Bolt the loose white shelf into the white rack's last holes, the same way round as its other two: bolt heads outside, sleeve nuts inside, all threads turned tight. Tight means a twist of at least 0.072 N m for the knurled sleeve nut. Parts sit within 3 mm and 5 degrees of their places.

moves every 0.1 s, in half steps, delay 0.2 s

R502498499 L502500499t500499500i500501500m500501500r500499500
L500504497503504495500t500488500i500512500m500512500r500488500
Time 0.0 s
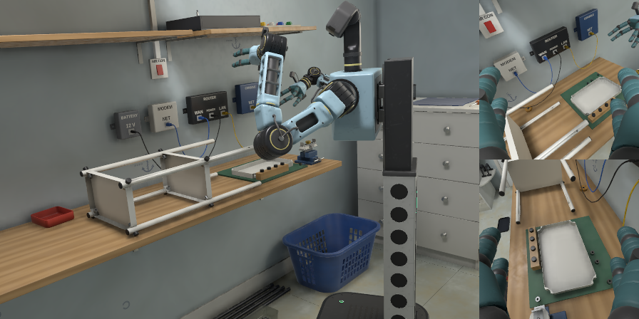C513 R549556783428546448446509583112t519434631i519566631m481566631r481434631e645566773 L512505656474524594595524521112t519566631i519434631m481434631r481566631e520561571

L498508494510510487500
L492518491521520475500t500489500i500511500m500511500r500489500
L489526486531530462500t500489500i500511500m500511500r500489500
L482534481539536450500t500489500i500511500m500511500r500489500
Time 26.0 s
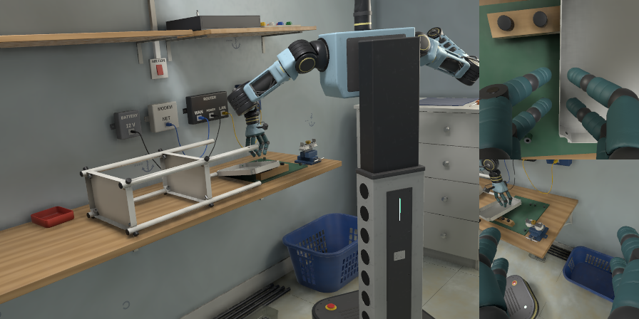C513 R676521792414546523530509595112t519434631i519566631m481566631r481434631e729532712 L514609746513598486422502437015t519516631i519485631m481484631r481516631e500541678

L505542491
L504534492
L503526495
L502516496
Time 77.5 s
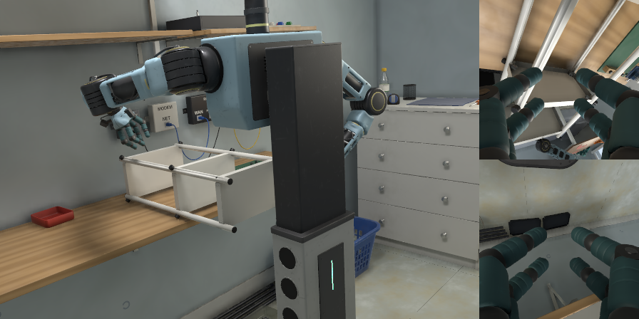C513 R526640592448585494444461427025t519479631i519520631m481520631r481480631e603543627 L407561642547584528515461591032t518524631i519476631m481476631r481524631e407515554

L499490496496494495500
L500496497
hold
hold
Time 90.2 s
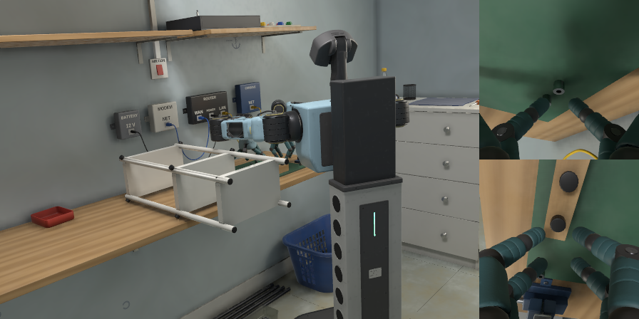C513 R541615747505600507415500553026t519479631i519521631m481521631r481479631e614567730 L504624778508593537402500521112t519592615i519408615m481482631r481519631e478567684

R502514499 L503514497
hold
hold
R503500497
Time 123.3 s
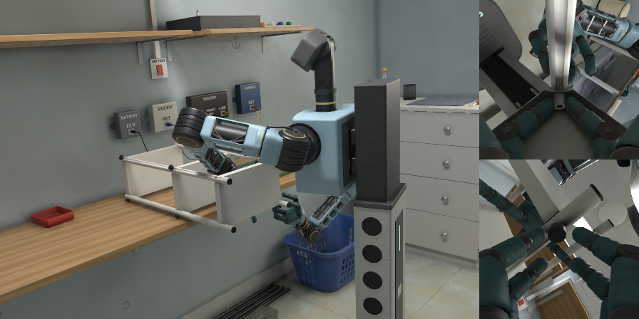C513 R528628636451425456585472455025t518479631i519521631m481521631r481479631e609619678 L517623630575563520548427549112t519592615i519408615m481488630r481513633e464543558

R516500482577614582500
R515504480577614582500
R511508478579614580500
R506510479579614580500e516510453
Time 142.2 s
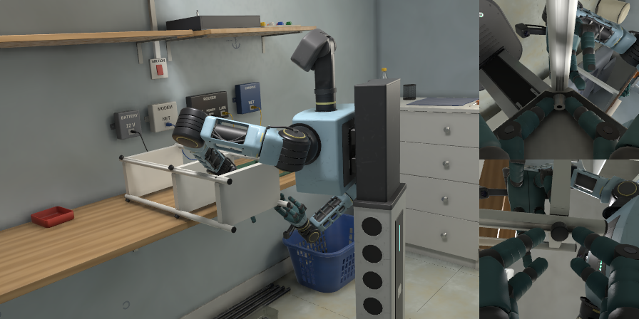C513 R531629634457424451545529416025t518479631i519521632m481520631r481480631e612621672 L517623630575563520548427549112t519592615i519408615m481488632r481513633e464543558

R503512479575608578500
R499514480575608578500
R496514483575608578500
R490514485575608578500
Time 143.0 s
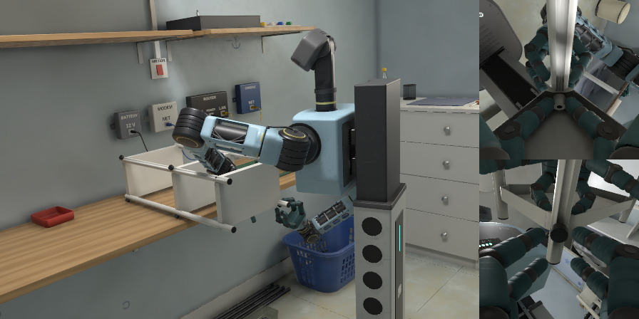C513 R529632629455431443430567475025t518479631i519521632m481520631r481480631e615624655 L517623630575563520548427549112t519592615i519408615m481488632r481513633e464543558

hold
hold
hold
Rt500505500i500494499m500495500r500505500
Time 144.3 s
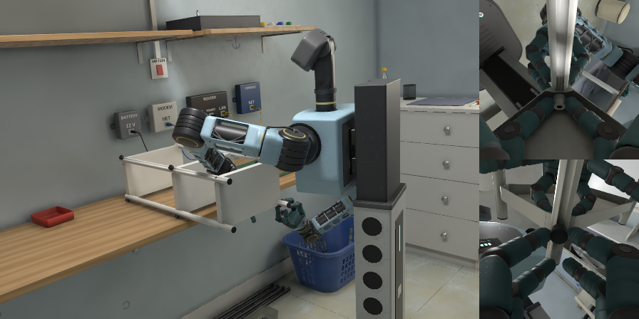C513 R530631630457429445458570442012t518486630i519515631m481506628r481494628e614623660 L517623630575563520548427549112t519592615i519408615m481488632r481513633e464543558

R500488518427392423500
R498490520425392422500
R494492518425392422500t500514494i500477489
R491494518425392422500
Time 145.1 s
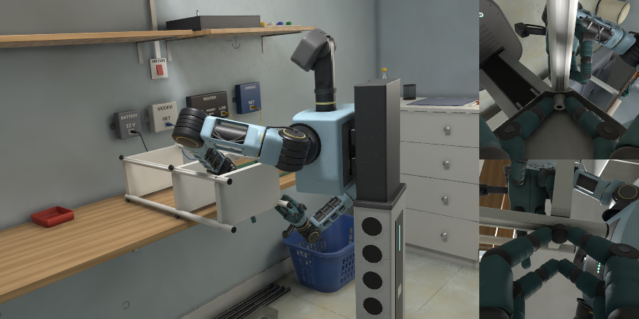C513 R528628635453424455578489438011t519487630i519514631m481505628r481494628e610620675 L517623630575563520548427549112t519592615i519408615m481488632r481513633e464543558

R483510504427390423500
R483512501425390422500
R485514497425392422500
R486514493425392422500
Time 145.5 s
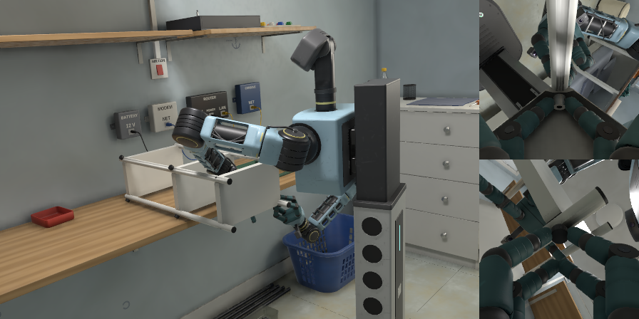C513 R526629637449426457584446493011t519487630i519514631m481505628r481494628e606618681 L517623630575563520548427549112t519592615i519408615m481488632r481513633e464543558

R490516490425392424500
R491516486425392424500
R496516483425392424500
R500514482425390422500
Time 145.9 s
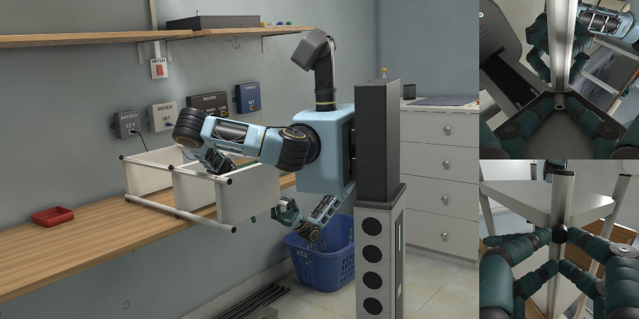C513 R523631636444430456542430558011t519487630i519514631m481505628r481494628e602616685 L517623630575563520548427549112t519592615i519408615m481488632r481513633e464543558

R505512481425390422500
R508510481425390422500
R512506480427392423500
R515504480425392424500e462486523
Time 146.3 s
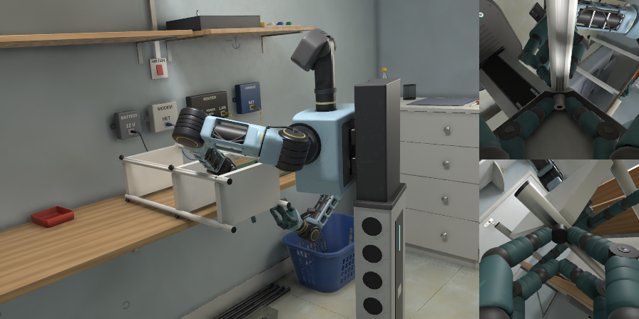C513 R523634633444434451474458587011t519487630i519515631m481505628r481494628e597614689 L517623630575563520548427549112t519592615i519408615m481488632r481513633e464543558

R517500483425392424500
R519498485424390423500
R520494489427390423500
R521490491427390423500
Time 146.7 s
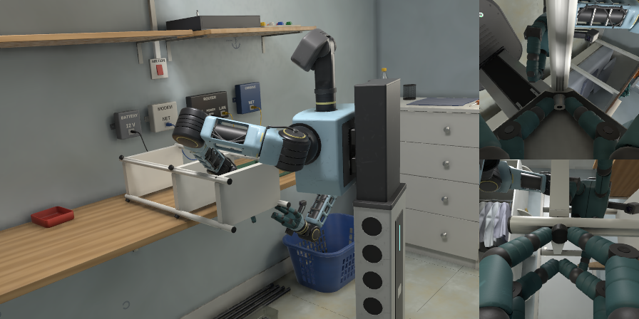C513 R525634630447435446422512562011t519487630i519514631m481505628r481494628e592612692 L517623630575563520548427549112t519592615i519408615m481488632r481513633e464543558

R520488496427392423500
R520488499429396426500
R514490501447424445500i501477488
R508494501469454469500
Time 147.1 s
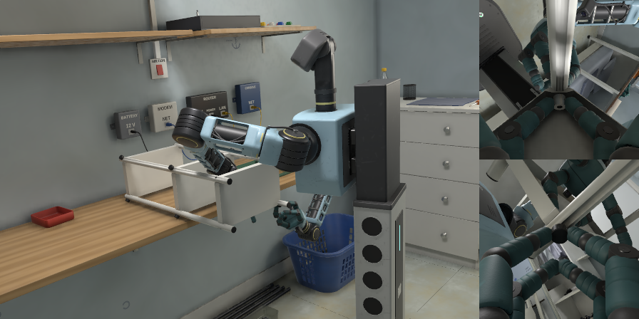C513 R528633629453433443419559498011t519487630i519514631m481505628r481494628e587610694 L517623630575563520548427549112t519592615i519408615m481488632r481513633e464543558

hold
R503500500
hold
hold
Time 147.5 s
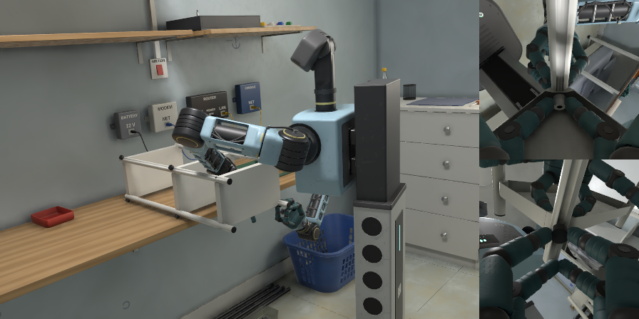C513 R529632629455431443436569467011t519487630i519514631m481505628r481494628e585610695 L517623630575563520548427549112t519592615i519408615m481488632r481513633e464543558

Rt500511496i501482492m500491495r500509495
Rt500504499i500494498m500497499r500503499
Rt500499500i500501500m500501500r500499500
Rt500497500i500503500m500503500r500497500
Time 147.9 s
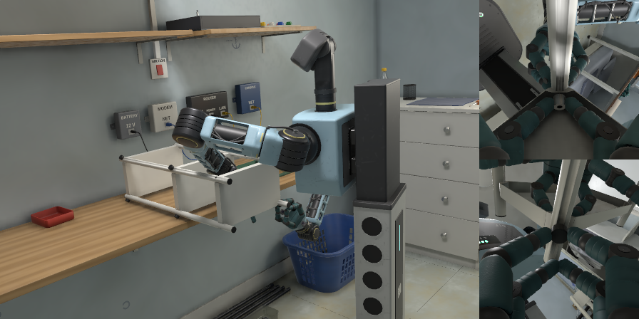C513 R529632629455431443436569467013t519486631i519515631m481506628r481493628e585610695 L517623630575563520548427549112t519592615i519408615m481488632r481513633e464543558

Rt500495500i500505500m500505500r500495500
Rt500494500i500506500m500510502r500491502
Rt500496500i500504500m500510503r500490503
Rm500509503
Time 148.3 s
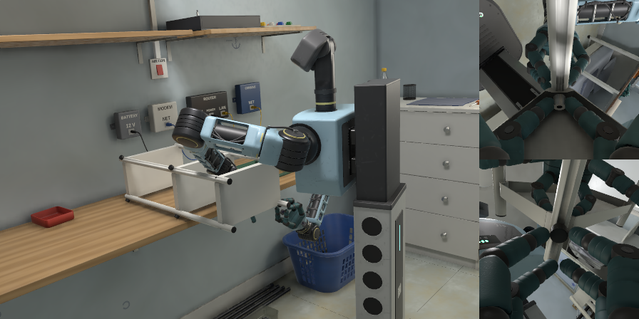C513 R530632629455431443436569467024t519480631i519520631m481513629r481487629e585610695 L517623630575563520548427549112t519592615i519408615m481488632r481513633e464543558

R500500497503506503500r500494502
R496506498522534523500m500504501
R492512499546566547500
R488514502565594566500
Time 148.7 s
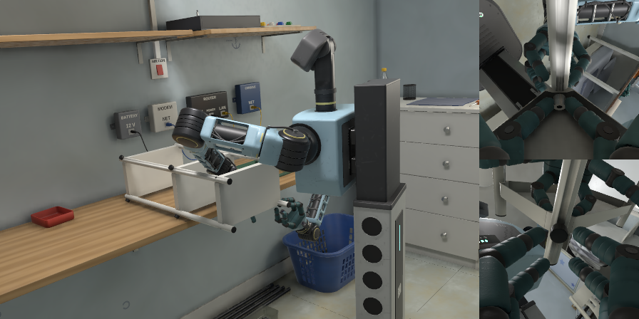C513 R529632629455431444433568471026t519479631i519521631m481519631r481481631e586610695 L517623630575563520548427549112t519592615i519408615m481488632r481513633e464543558

R484514503575606576500r500499500
R482510507577612579500e530510486
R481508508579612580500
R482504512580614582500
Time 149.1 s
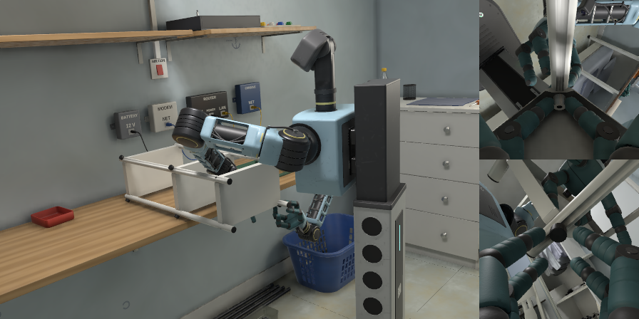C513 R527634630449434444414532541026t519479631i519521631m481520631r481479631e591612693 L517623630575563520548427549112t519592615i519408615m481488632r481513633e464543558

R483500514580614582500
R487496516580614582500
R490492519579614580500
R495490519579614580500
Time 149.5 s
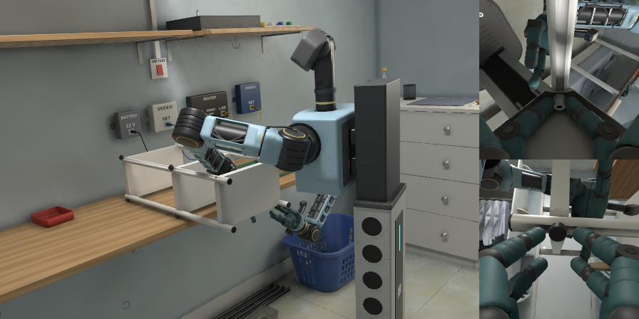C513 R524635632445435448453473584026t519479631i519521631m481520631r481479631e595613690 L517623630575563520548427549112t519592615i519408615m481488632r481513633e464543558

R498488520579614580500
R504486517579614580500
R507484515580614582500e527512476
R512482511578614583500e525512477
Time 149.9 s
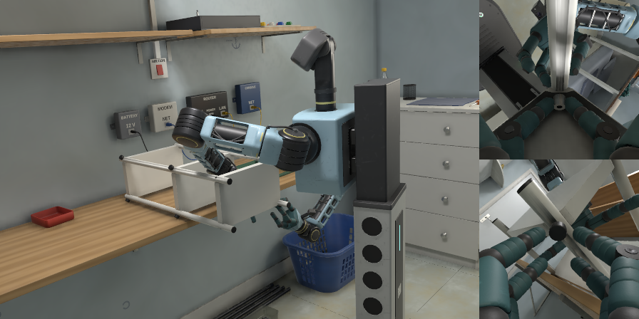C513 R523633635444432453515436575026t519479631i519521631m481520631r481479631e601615686 L517623630575563520548427549112t519592615i519408615m481488632r481513633e464543558

R515482509578614583500
R517484504577614582500
R520484502577614582500
R520488496579614580500
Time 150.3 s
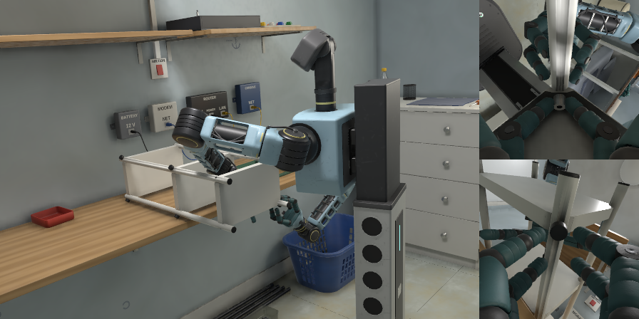C513 R525630637447427457575436518026t519479631i519521631m481520631r481479631e605617682 L517623630575563520548427549112t519592615i519408615m481488632r481513633e464543558

R522490492579614580500
R521494488579614580500
R520496484578614583500
R516500482578614583500
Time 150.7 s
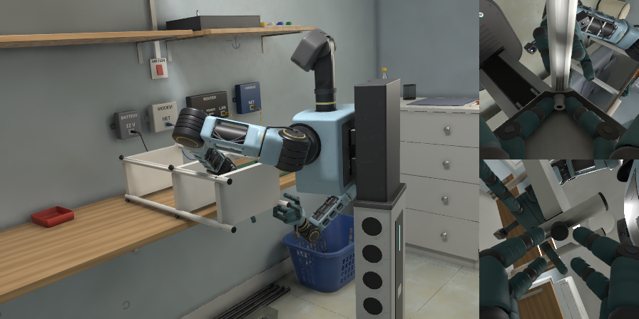C513 R528629636453424455583479448026t519479631i519521631m481520631r481479631e609619676 L517623630575563520548427549112t519592615i519408615m481488632r481513633e464543558

R515504480578614583500e519512456
R511508478577614582500e517510455
R506510479577614582500
R502512480579614580500
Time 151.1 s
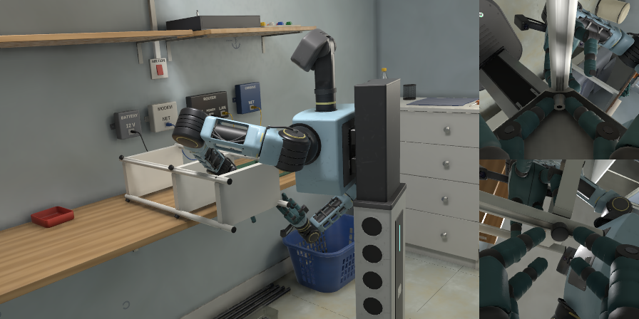C513 R531629633457425450526543414026t519479631i519521631m481520631r481479631e612621670 L517623630575563520548427549112t519592615i519408615m481488632r481513633e464543558

R498514481579614580500
R493514482579614580500
R489512483575608578500
R490508488555580558500
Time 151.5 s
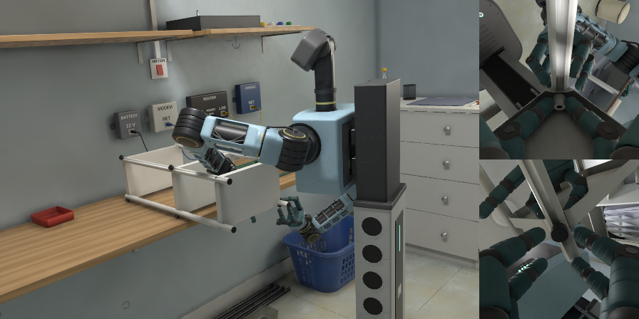C513 R531631630457429445463570439026t519479631i519521631m481520631r481479631e614623661 L517623630575563520548427549112t519592615i519408615m481488632r481513633e464543558

R494504492534548535500
hold
hold
hold
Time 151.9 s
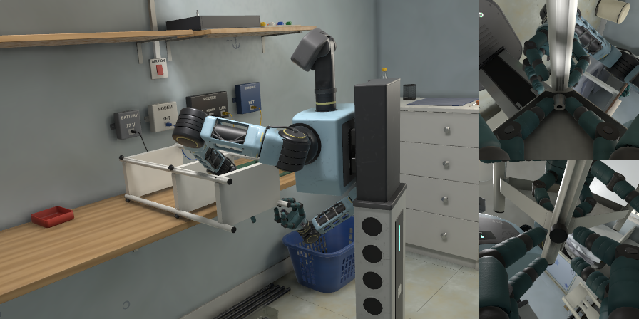C513 R529632629454431443430567476026t519479631i519521631m481520631r481479631e615624655 L517623630575563520548427549112t519592615i519408615m481488632r481513633e464543558

R502500499
Rt500505500i500494500m500494500r500506500
hold
R501500502t500505500
Rt500505500i500494500m500495500r500506500
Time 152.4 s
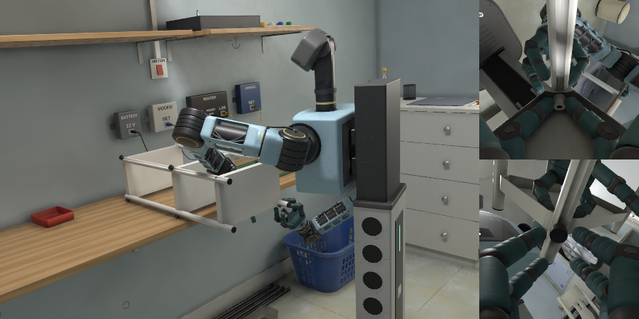C513 R529632629454431443429567476019t519483631i519518631m481517631r481483631e615624655 L517623630575563520548427549112t519592615i519408615m481488632r481513633e464543558

R501500502496494495500t500501500i500498500m500498500r500501500
R505494503477466475500t500505498i500491497m500492497r500508497
R509490505455434451500t500509496i500484493m500486494r500514494e497492544
R510486510435408434500t500512494i500480490m500482491r500517491e494490556
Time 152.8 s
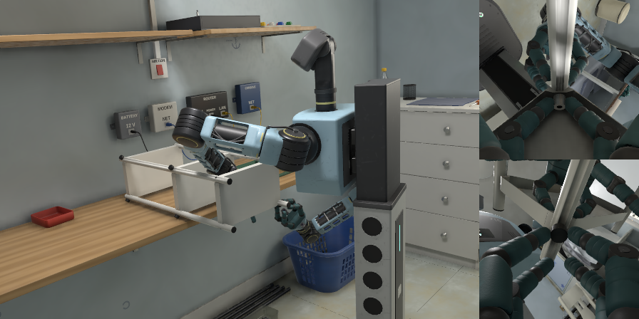C513 R529632629455431444435569467013t519485631i519515631m481511630r481489630e615624656 L517623630575563520548427549112t519592615i519408615m481488632r481513633e464543558

R510484512427394423500i500481491m500487493r500513493
R507484515423388421500t500513495i500480491m500488494r500512494
R502486519421386420500
R498488520420386418500
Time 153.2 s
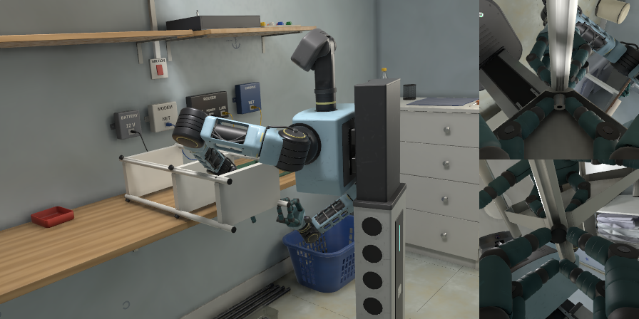C513 R531630631457427447485564425012t518486630i519514631m481505628r481494628e614622664 L517623630575563520548427549112t519592615i519408615m481488632r481513633e464543558

R494492521423386418500
R490494519423386418500
R488498517421386420500
R486502514420386418500
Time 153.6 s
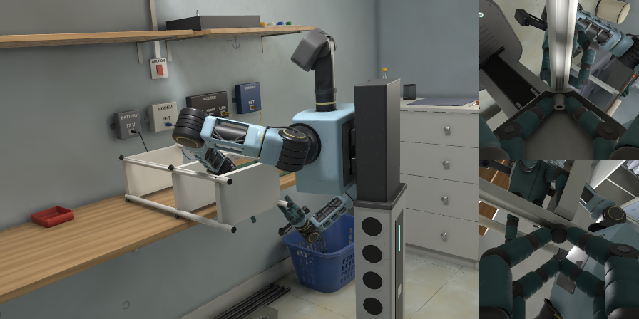C513 R529628634455424453562512422012t518486630i519514631m481505628r481494628e611621672 L517623630575563520548427549112t519592615i519408615m481488632r481513633e464543558

R483504511420386418500
R481508508423386418500e471486544
R481510505423386418500e470484543
R483512501423386418500e470484540
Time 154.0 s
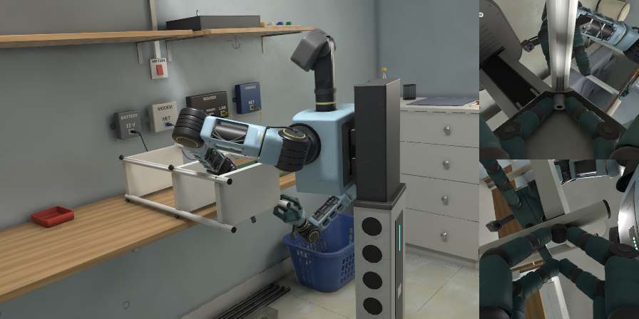C513 R526629636450425457587455477012t518486630i519514631m481505628r481494628e608619678 L517623630575563520548427549112t519592615i519408615m481488632r481513633e464543558

R485514497420386418500e471486534
R488516492420386418500e470486533
R490516488421386420500
R493516485421386420500
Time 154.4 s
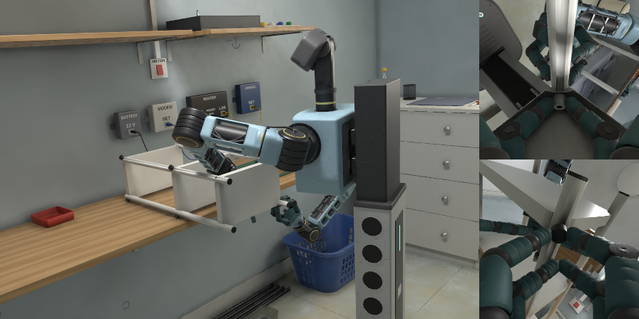C513 R524631636445429457559430540012t518486630i519514631m481505628r481494628e603617684 L517623630575563520548427549112t519592615i519408615m481488632r481513633e464543558

R496516483423386418500
R502514480423386418500
R506512479421386420500
R511508478421386420500
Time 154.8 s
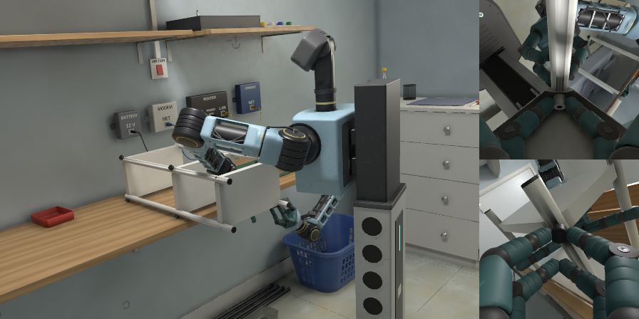C513 R523633633443434451482452586012t518486630i519514631m481505628r481494628e599615688 L517623630575563520548427549112t519592615i519408615m481488632r481513633e464543558

R515506480420386418500
R519502482423386418500
R519498485423386418500
R521494488421386420500
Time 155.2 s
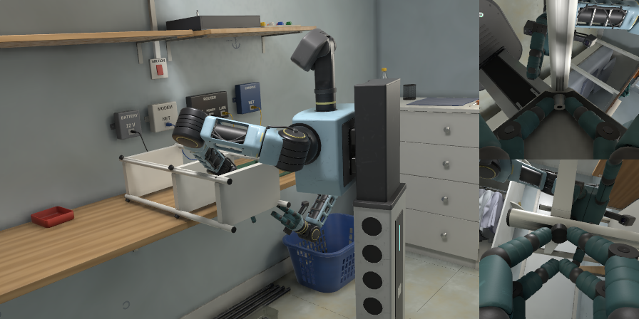C513 R525634630446435446430500571012t518486630i519514631m481505628r481494628e594613691 L517623630575563520548427549112t519592615i519408615m481488632r481513633e464543558

R521492491421386420500
R522488495420386418500e459486516
R520488499424392423500
R516490500445420442500
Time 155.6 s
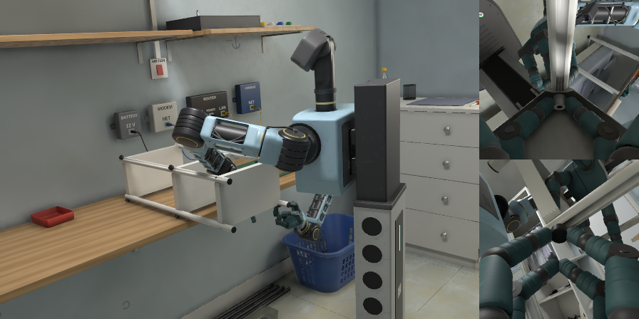C513 R528633629452433443416553509012t518486630i519514631m481505628r481494628e589611694 L517623630575563520548427549112t519592615i519408615m481488632r481513633e464543558

R510494502468452467500
R506498501
hold
hold
